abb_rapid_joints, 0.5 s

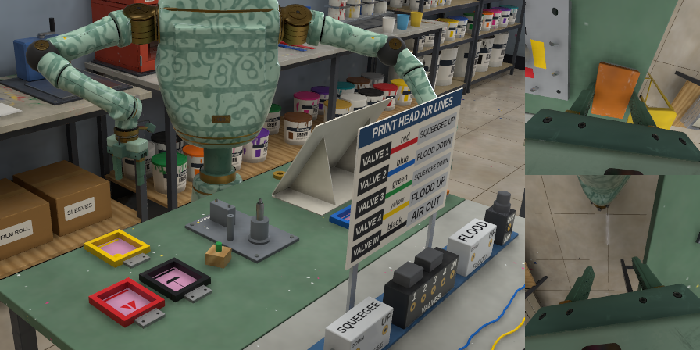R joints 71 63 -102 122 -140 82 -103, 326 -276 94, 1 1 -100, 58 81 1, 68. L joints 59 75 -106 57 127 -53 29, 300 655 15, 0 0 -100, -65 76 0, 58. Torso joints 479. Base. Camera 2040 -146 830, -91 14 -39, 13 99 3
T_ROB_R: MoveAbsJ [71.1,63.0,-102.4,122.0,-139.7,81.8,-102.7], vmax, fine, tool0;
T_ROB_R: g_MoveTo 68.0;
T_ROB_L: MoveAbsJ [59.2,75.3,-106.0,57.5,126.9,-53.3,28.8], vmax, fine, tool0;
T_ROB_L: g_MoveTo 57.5;
Set_torso [479.4];
Set_base [0.0,0.0,0.0];

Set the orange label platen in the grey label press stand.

T_ROB_L: MoveAbsJ [70.8,76.9,-103.2,72.6,113.7,-65.7,53.1], vmax, fine, tool0;
T_ROB_L: g_MoveTo 47.3;
Set_base [0.3,0.0,0.0];
